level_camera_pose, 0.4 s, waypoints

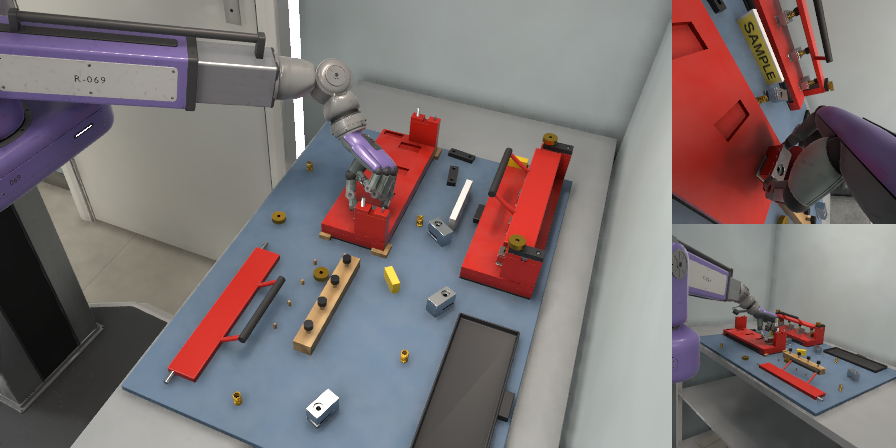R 59 751 823, -19 86 -47, 91 -2 -42, 17, tips 16 21 122, 16 74 123, 7 32 70, -8 29 64, -17 31 56. Base. Camera 820, 0 69 72, 100 0 0
R515688456481586453591498458017t500500500i500500500m500500500r500500500l500500500 B500500500

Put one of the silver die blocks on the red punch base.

R515688455481590460591501458002t502524492i502476495r500500498l501500501
